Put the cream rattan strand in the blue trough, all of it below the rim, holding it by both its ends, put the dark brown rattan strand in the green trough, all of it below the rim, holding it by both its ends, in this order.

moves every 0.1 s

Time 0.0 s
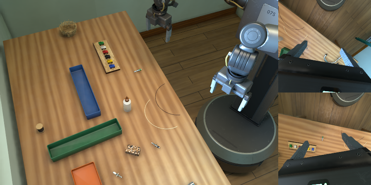C553 R523733514500600500572500431110e543627563 L581716405500600500572500431110e641643394

hold
B505500495
B518500484
B535499469
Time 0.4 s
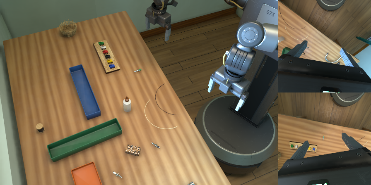C553 R522732516499600500571500429110e542627563 L577715406499600500571500429110e638643393

R496502499 B547498458
L494503498 B551498455
R497502500 L496502500 B545498462
B534499471
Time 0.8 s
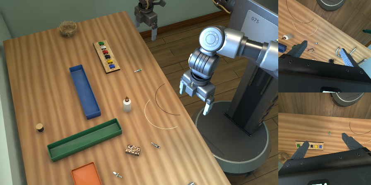C553 R508733519501600500562500421110e536627565 L548717403500600500562500421110e610643385

L505497502 B515500487
R505497500 L507497501
hold
hold
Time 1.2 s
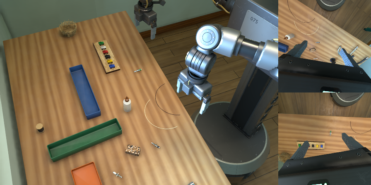C553 R508732520500600500561500421110e535627565 L548715404500600500561500421110e605643383

hold
hold
R500500501
hold
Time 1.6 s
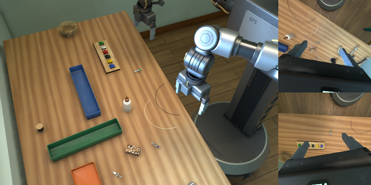C553 R507733520500600500561500421110e535627565 L547716404500600500561500421110e605643383

hold
hold
hold
hold
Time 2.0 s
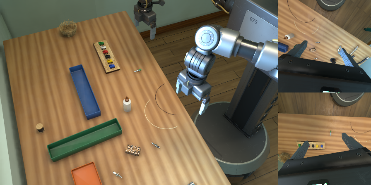C553 R507733520500600500561500421110e535627565 L547716404500600500561500421110e605643383

hold
R501499499500499500500
R501499498499497500500
R500500497499495500500
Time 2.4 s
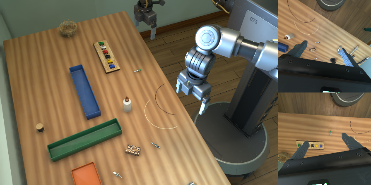C553 R508732520500600499563499422110e535627565 L548716404500600500561500421110e605643383

R500500497499493500500
R501500496499492501500e498504503
R501499494498490501500
R501500493497489501500
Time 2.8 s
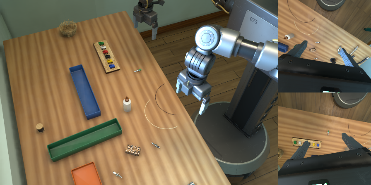C553 R508732518499600497571499430110e534628566 L547716404500600500561500421110e605643383

R501499493497487501500e498505505
R501500492497485501500e497507506
R501499492497483501500e497507506
R501499491497482501500e498507506
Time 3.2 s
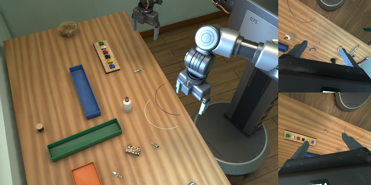C553 R508732515499600494582497443110e533631568 L547716404500600500561500421110e605643383

R502498490496481502500e498508507
R502498488495479503500e497509508
R502497488495478504500e497509509
R501497488495477504500e497510508
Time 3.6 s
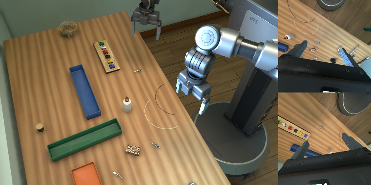C553 R509731510498599487596498471110e533634571 L547716404500600500561500421110e605643383

R501496488495475504500e497511509
R501495487495473505500e497512509
R501495487495472507500e497512510
R501495486494472508500e498513510
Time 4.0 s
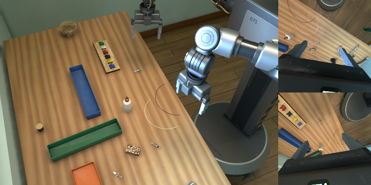C553 R509730506496598479600505507110e531638574 L547716404500600500561500421110e605643383

R501493486494471508500e498513511
R501492486494470509500e498514511
R501491486494468511500e498515511
R501491486494468512500e498516512
